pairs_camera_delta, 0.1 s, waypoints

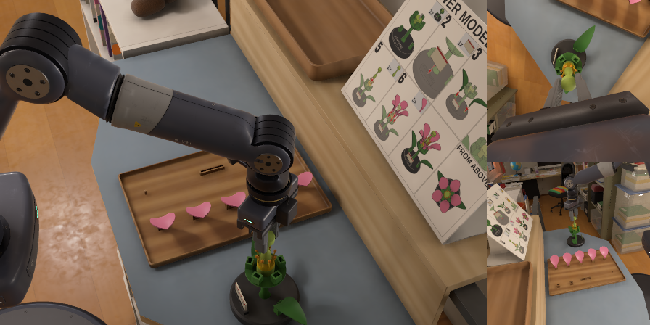R 39 127 1118, 0 68 73, 55 -61 57, 27. Base. Camera 1098, 0 -68 -73

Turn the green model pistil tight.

position x=-1 y=-1 z=-1 rotation rx=+0.0 ry=+16.7 rz=+17.9 grip=-4 | base forward=+0 left=+0 turn_left=+0.0
